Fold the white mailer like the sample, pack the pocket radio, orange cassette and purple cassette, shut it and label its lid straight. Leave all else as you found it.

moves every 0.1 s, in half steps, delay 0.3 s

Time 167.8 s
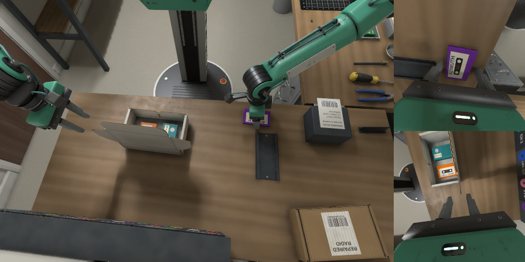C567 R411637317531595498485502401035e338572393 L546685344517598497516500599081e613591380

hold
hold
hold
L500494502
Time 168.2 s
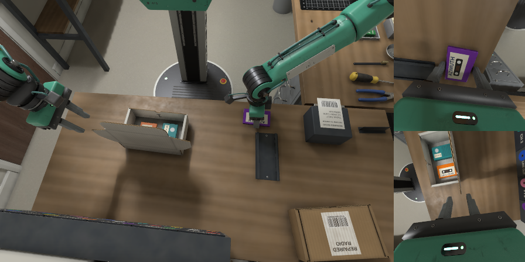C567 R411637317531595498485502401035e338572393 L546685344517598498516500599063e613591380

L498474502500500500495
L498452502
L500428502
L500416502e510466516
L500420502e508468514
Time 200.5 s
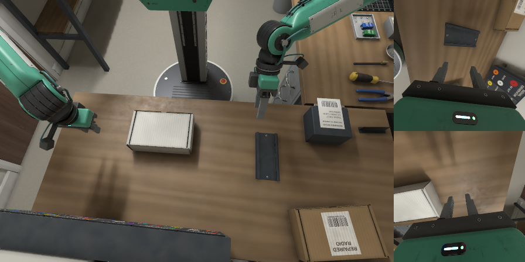C567 R405659322501600509400500510030e345576385 L544650331493584447491446416056e627583405

L605498534480500502500
L603498540480500502500
L599500546480500502500e488558654
L595502552482498500500e478550653
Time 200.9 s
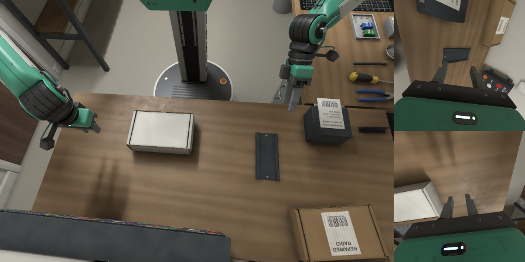C567 R405659322501600509400500510030e346576385 L568649336492575435492434425056e636598439

L591502556484500500500e467536643
L589502562484500502500e457520635
L585502562486500502500e457500619
L569502554488500500500
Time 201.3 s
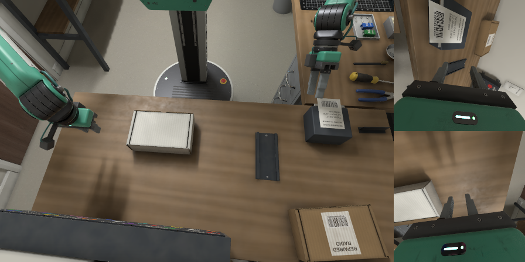C567 R405659322501600509400500510030e346576385 L591650348491564424493424436056e631609473

L549502539490500500500
L529500523
L514500512498500500500
hold
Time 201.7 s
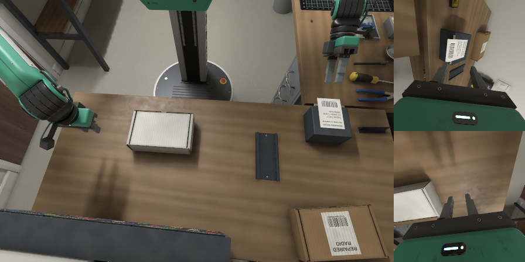C567 R405659322501600509400500510030e346576385 L603650357490558419494419442056e623607493

hold
hold
hold
hold
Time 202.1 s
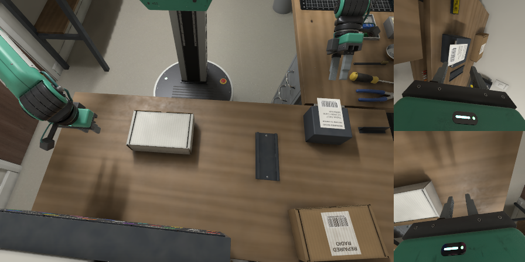C567 R405659322501600509400500510030e346576384 L605651358490557419494418443056e622605495

R494498502
L496498504
hold
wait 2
L498518486e508520480
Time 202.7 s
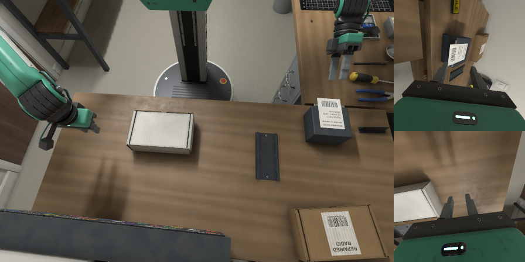C567 R405659322501600509400500510030e345576385 L605651359490558419494418443056e622606495

L495538470
R500500502 L495542466
L495536472500500498500
L495524478
L496514482
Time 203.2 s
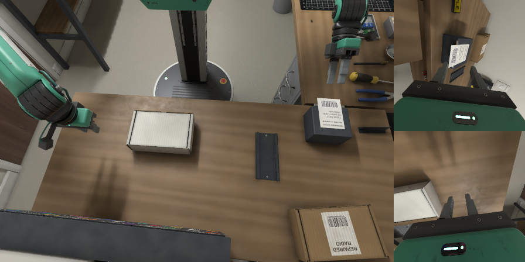C567 R404659322501600509400500510030e345576385 L605656354490557419494418443056e625610489

L496510484e507516476
L496512484e507514478
L496510484e507510478
R498498502 L496508486e505510478
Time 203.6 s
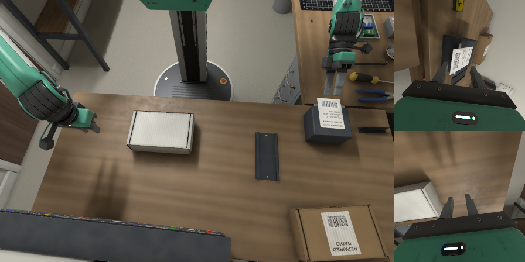C567 R405659322501600509400500510030e345576385 L604661349491557419493418443056e627613484

L498506492
hold
L498498500
hold
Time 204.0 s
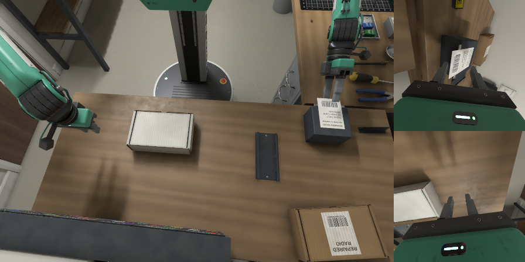C567 R405659322501600509400500510030e345576385 L604664346491558419493418443056e628615480

hold
hold
L498498502500500500460
L498498502500500500460
L500496502500500500460
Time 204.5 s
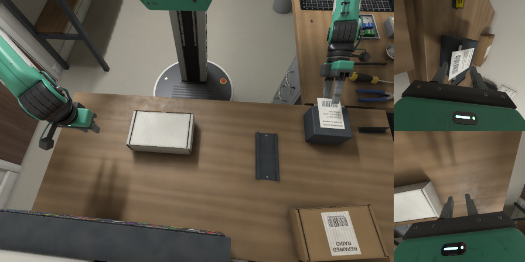C567 R405659322501600509400500510030e345576385 L604664345491558419493418443056e628615480

L500496502500500500474
hold
hold
L498494506
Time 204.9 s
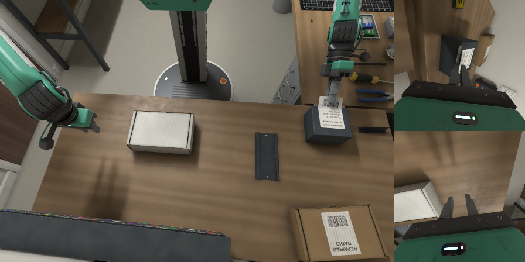C567 R405659322501600509400500510030e345576385 L604664345491558419493418443000e628615479

L500486514
L500478520
L501470522
L501466524e493488524
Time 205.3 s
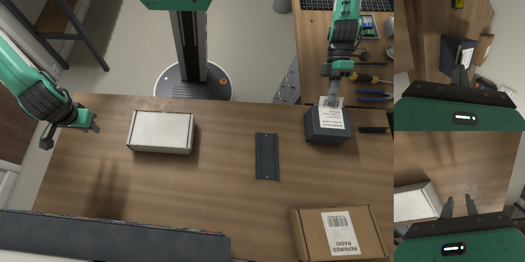C567 R405660322501600509400500510030e345576385 L604663346491558419493418443000e628614481

L501460528e491484530
L503448532e489478536
L503436536e485478540
L505428538498500500500e481476542
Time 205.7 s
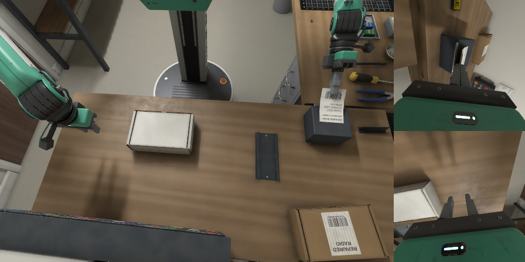C567 R405659322501600509400500510030e345576385 L604656351491558419493418443000e626611487

L503428538e481476540
L490446514e496486510
Re504494498 L467472475e519506462
L447490441e538516419
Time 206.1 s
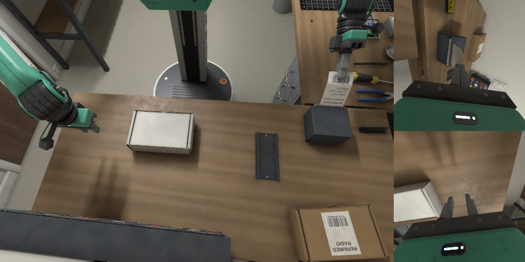C567 R405659322501600509400500510030e345576385 L605642359491557419493418443000e622605496

L436496423e545514393
L430496424e543506383
L424494426e539496377
L418494432e531484367
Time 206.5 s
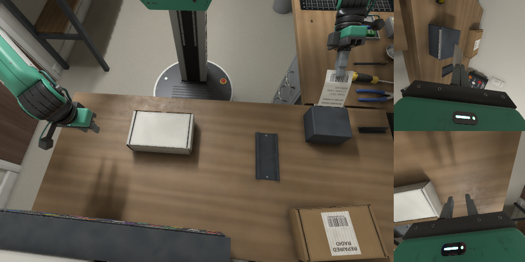C567 R405660322501600509400500510030e346575385 L596639348491557419493418443000e628607482

L416494436500498500500e525470365
L413496442e515460362
L409496446
L403496454
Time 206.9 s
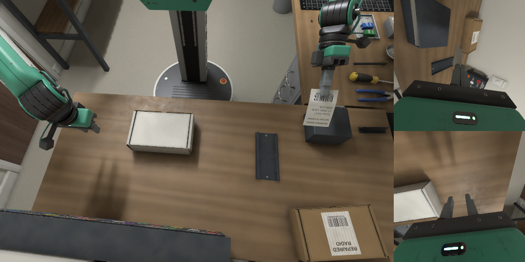C567 R405659322501600509400500510030e346575385 L579639333491557419494418443000e635604455

L399498462
L397498468
L397500474
L396500480e443456365
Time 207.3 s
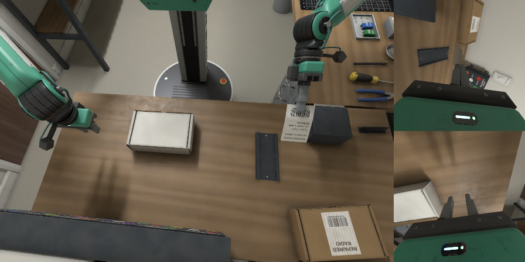C567 R405659322501600509400500510030e346575385 L559639322491557419494418443000e634593426

L394500486498498500500e433458368
L394500490e423466374
L394502496500500500500e419476386
L394504502e413484394
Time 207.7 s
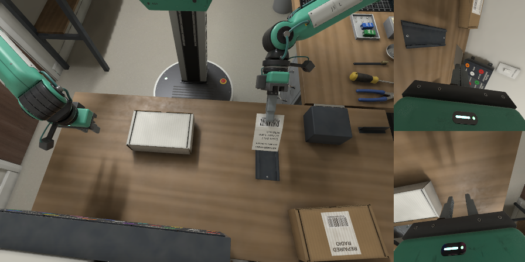C567 R405659322501600509400500510030e346575385 L536639317492557418494418443000e624583397

L392506511e408490400
L394506516e400496408
L394508520e392500415
L397508524e392504425
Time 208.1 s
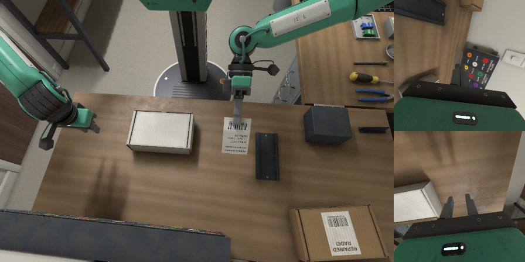C567 R404659322501600509400500510030e346575385 L514640317492557418494418443000e606579374

L399510530500500500500e386510433
L399510534e387514441
L399510536e387516449
L401510536e387520459
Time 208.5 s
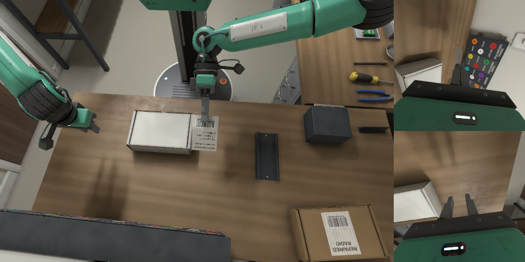C567 R404660322501600509400500510030e346575385 L491643322493557418494418443000e583580357

L403510536e385518467
L415510532e395518478
L431506526e420514486
L454504517
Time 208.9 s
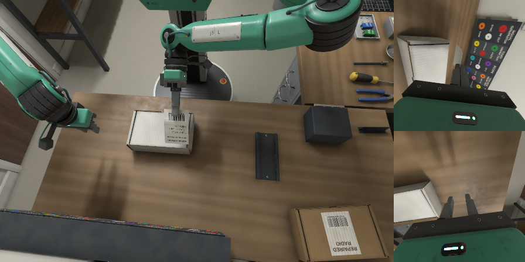C567 R404660322501600509400500510030e346575385 L470645329493558419494418443000e558583348

L478500509
L494502506
hold
L500498502
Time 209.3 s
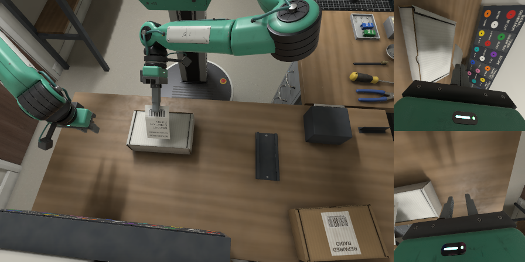C567 R404660322501600509400501510030e346575385 L459647332493558419494418443000e545586346

hold
hold
hold
L504498502
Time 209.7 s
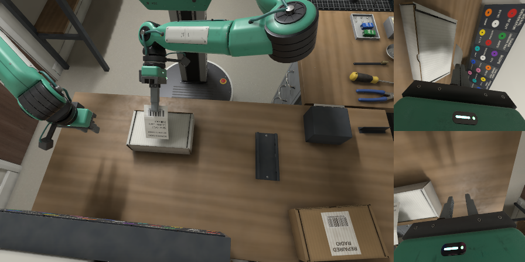C567 R404660322501600509400500510030e346575385 L458647333493558419494418443000e544586346

L506498502
L506498502500498500500
hold
hold
R534498499 L502514494
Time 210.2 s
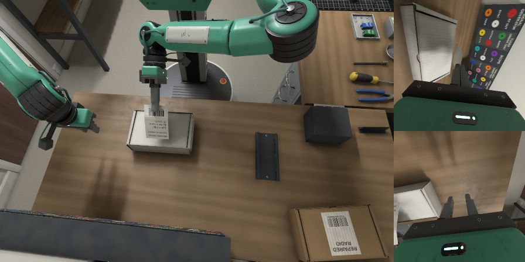C567 R404660322501600509400500510030e345575385 L459647333493558419494418443000e545586346

R568496496 L502530488498502500500
R594496494498498502500 L504538494
R602494492 L506538508
R604494494 L502536520
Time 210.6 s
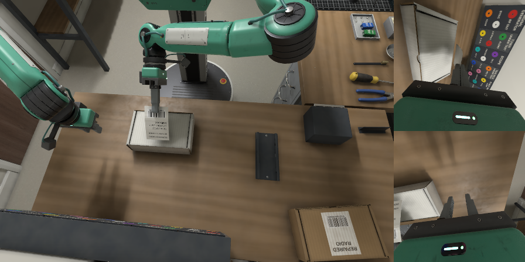C567 R411659322501600509400501510030e349575382 L458650331493557418494418443000e545588345

R604494494 L503534524e490522498
R604496494 L503536522
R604496494e583502458 L502536516
R604500494e585502462 L502536512
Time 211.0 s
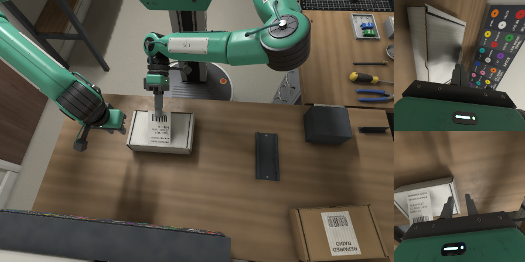C567 R432659320500600509400500509030e363574372 L459658334493557418494418443000e543593345

R596506494 L502532510
R566524496 L502518506
R532536499
R510530502
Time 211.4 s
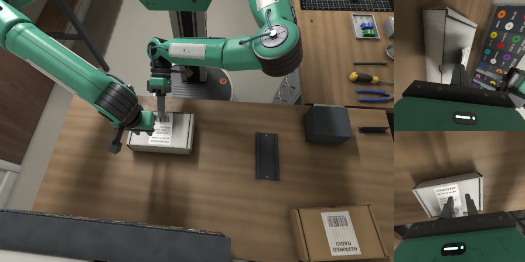C567 R454659318500600509400500509030e381575364 L459666336492557418494418443000e541599345

R502516502 L498498502
hold
hold
R500498502
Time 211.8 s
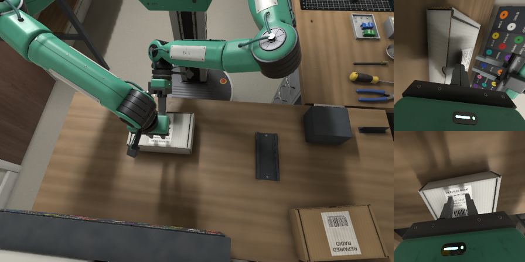C567 R459665318501600509400500509030e385579362 L459667336493557418494418443000e541599345

hold
hold
hold
R502498502
L498498502
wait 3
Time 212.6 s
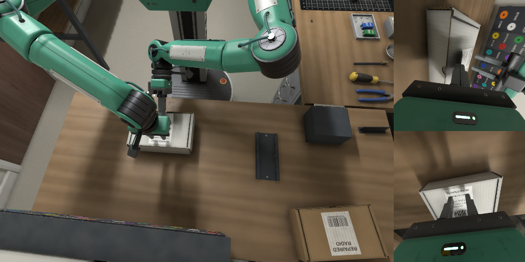C567 R459666318501600508400500509030e385579362 L459667336493557418494418443000e541599345

R500512502
R500524504
R500530504
R498528504 L500498502500500500512
R498516504
